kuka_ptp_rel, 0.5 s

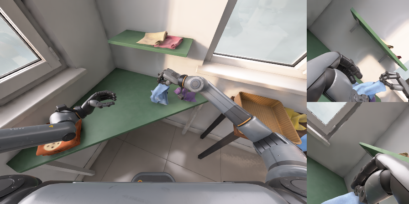R joints 28 48 -30 98 -91 25 143, 609 -41 1002, 44 45 -78, 48 61 63, 0, tips 14 46 120, 24 51 123, 6 56 125, -13 49 121. L joints 33 104 -78 133 69 38 87, 468 209 1007, 11 -99 -9, -99 -11 0, 35, tips 17 -21 123, 26 -72 125, 6 -72 125, -15 -72 121. Torso joints 648. Base. Head 0 50. Camera 127 0 1398, 64 0 -77, 0 -100 0

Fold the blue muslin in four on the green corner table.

R: PTP_REL {A1 8.37, A2 1.50, A3 -0.52, A4 3.48, A5 -8.49, A6 4.18, A7 17.82}
